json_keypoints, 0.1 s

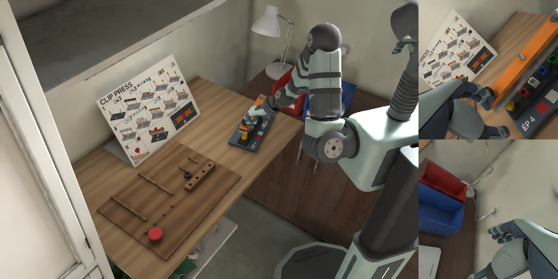R 426 -350 318, 0 0 -100, 100 0 0, 81, tips 13 -10 103, 18 89 104, 3 90 105, -11 90 102. L 421 261 135, 1 -1 -100, -69 -72 0, 37, tips 13 -13 105, 20 -65 105, 6 -60 104, -9 -34 55. Base. Camera -574 757 1091, 70 -21 -69, -30 -96 0
{"right": {"points": [426.4, -350.4, 437.6, 376.0, -350.4, 317.6, 476.6, -350.4, 317.5], "thumb": [12.6, -10.4, 103.3], "index": [17.7, 89.0, 104.3], "middle": [3.3, 89.6, 105.3], "ring": [-10.5, 89.9, 102.2]}, "left": {"points": [419.3, 261.7, 255.2, 400.8, 240.1, 135.1, 440.3, 281.6, 135.2], "thumb": [12.8, -12.7, 104.5], "index": [20.2, -64.9, 104.9], "middle": [5.7, -60.2, 104.0], "ring": [-8.6, -33.7, 55.4]}, "base": [0.0, 0.0, 0.000]}

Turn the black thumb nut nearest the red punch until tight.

{"right": {"points": [427.5, -349.6, 437.5, 376.9, -349.7, 317.6, 477.5, -349.7, 317.4]}, "left": {"points": [414.1, 280.4, 254.0, 394.6, 258.2, 133.9, 435.3, 301.2, 134.0], "index": [20.1, -65.0, 104.7], "middle": [4.7, -64.2, 105.0], "ring": [-8.8, -33.7, 54.7]}, "base": [0.1, 0.4, 0.000]}
